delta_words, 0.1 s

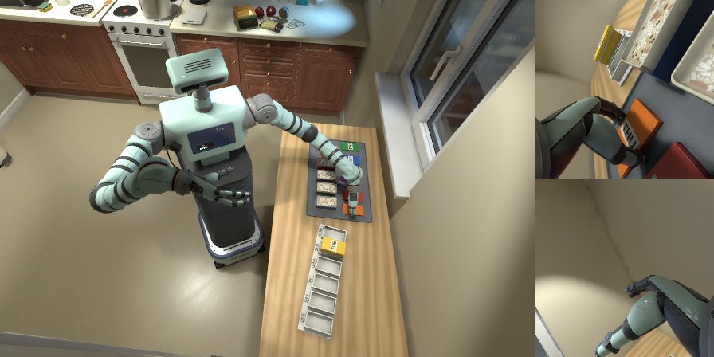R -61 584 373, 87 24 42, 46 -16 -87, 81, tips 13 -10 103, 18 89 104, 3 90 105. L 452 1262 652, 30 95 -4, 11 1 99, 54, tips 13 -6 105, 17 -73 105, 4 -72 105. Base. Camera 1279, 2 83 55, 100 -2 0

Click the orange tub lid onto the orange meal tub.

R right 1 tipaway 0 L down 4 away 2 tipaway 1 close 17t502470495i500519498m500509499 B500500500
